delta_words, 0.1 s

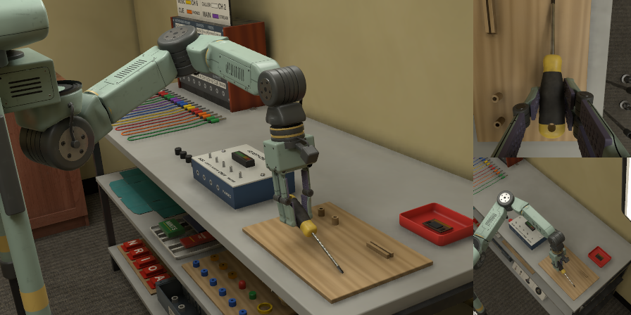R 76 505 1056, 6 99 -12, -90 0 -44, 31. Base. Camera 576, -3 34 94, 100 8 0

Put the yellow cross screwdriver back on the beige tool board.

R left 2 down 26 away 7 tipaway 5 tipleft 2 close 12 B500500500
